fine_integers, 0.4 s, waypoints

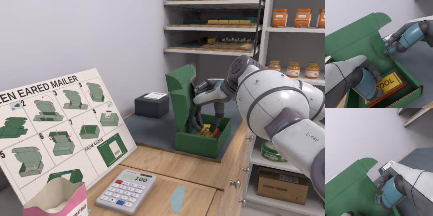R 769 -96 131, 50 78 -38, 84 -54 1, 15, tips 21 43 150, 29 80 153, 6 78 152. L 701 -5 65, 5 -13 -99, -100 2 -6, 21, tips 21 -38 154, 30 -79 155, 5 -79 154. Base. Camera 466 859 422, 40 -86 -31, -90 -43 1
76910,-9598,13079,-19601,-10853,-13252,1513,2079,4319,15040,2890,7958,15296,611,7785,15243,70109,-477,6453,21466,-22076,2073,2072,2147,-3759,15351,2971,-7853,15461,528,-7888,15436,0,0,0

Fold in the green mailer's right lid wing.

76429,-13313,13134,-17870,-12566,-12102,1141,2086,4631,14984,2884,7824,15340,613,7793,15239,70121,-577,6191,21483,-22077,2094,2430,2377,-3360,15445,2967,-7824,15429,505,-7920,15444,5,-8,-1
